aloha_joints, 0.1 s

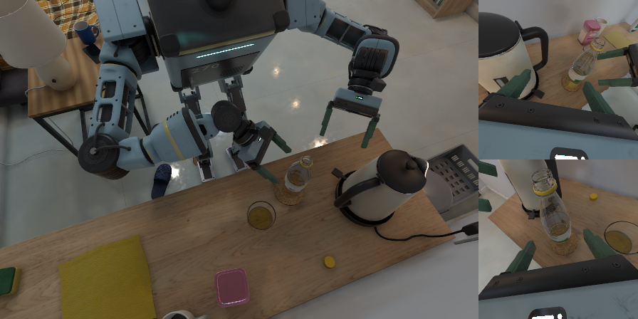R joints 107 27 -79 122 -139 65 53, 503 48 140, 56 57 -61, 72 -69 1, 94. L joints 65 62 -20 133 -111 62 15, 507 225 193, 66 -53 -53, -64 -77 -1, 102. Torso joints 353. Camera 761 -181 792, -42 17 -89, 34 94 2
[1.130, 1.081, -0.341, 2.327, -1.935, 1.084, 0.255, 0.93, 1.875, 0.464, -1.387, 2.132, -2.420, 1.141, 0.924, 0.85, 0.353]

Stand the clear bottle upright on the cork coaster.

[1.130, 1.080, -0.342, 2.327, -1.936, 1.085, 0.255, 0.93, 1.920, 0.548, -1.358, 2.263, -2.357, 1.190, 0.958, 0.85, 0.353]
